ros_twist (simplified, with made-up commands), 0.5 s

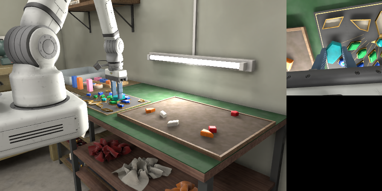R 418 212 67, 0 0 -100, -11 99 0, 36. Base. Camera -53 -733 355, 53 81 -27, 83 -55 -3

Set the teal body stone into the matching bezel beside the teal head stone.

twist: {linear: {x: -0.102, y: 0.197, z: -0.011}, angular: {x: -0.01, y: 0.01, z: 0.56}}
gripper: {position: 0.026}
cmd_vel: {linear: {x: 0.000, y: 0.000}, angular: {z: 0.000}}
